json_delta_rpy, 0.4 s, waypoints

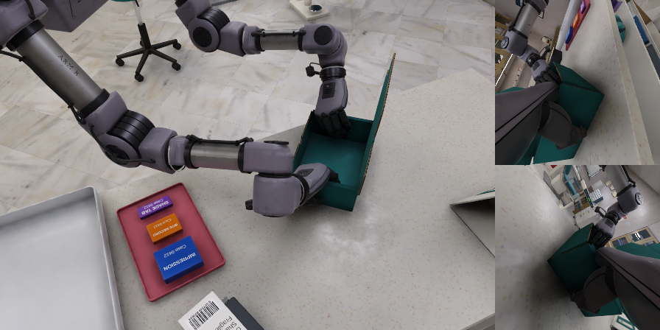R 605 -149 780, 44 16 -88, -5 99 15, 5, tips 15 39 122, 22 59 124, 5 60 123, -12 61 120, -31 62 109. L 610 70 780, 47 -16 -87, 23 97 -6, 3, tips 15 -33 124, 21 -53 125, 5 -51 125, -11 -49 122, -28 -49 108. Base. Camera 650 -668 1487, -25 61 -75, 95 31 -6

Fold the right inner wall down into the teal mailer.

{"right": {"position": {"x": -1.8, "y": 1.1, "z": -3.8}, "rotation": {"roll": -0.6, "pitch": -7.5, "yaw": 0.3}, "grip": 0.00, "thumb": {"thumb_x": 3.7, "thumb_y": 24.2, "thumb_z": -10.7}, "index": {"index_x": -0.7, "index_y": -14.9, "index_z": -6.1}, "middle": {"middle_x": 0.0, "middle_y": -5.1, "middle_z": -2.4}, "ring": {"ring_x": -0.2, "ring_y": -0.5, "ring_z": -0.2}, "little": {"little_x": -0.2, "little_y": -1.1, "little_z": 0.3}}, "left": {"position": {"x": -1.7, "y": -0.3, "z": -3.9}, "rotation": {"roll": -0.3, "pitch": 0.1, "yaw": 0.1}, "grip": 0.00, "thumb": {"thumb_x": 2.3, "thumb_y": -30.0, "thumb_z": -13.0}, "index": {"index_x": -1.0, "index_y": 7.9, "index_z": -3.1}, "middle": {"middle_x": 0.0, "middle_y": 11.2, "middle_z": -6.6}, "ring": {"ring_x": 1.0, "ring_y": 6.4, "ring_z": -2.9}, "little": {"little_x": 0.0, "little_y": 1.8, "little_z": -0.6}}}
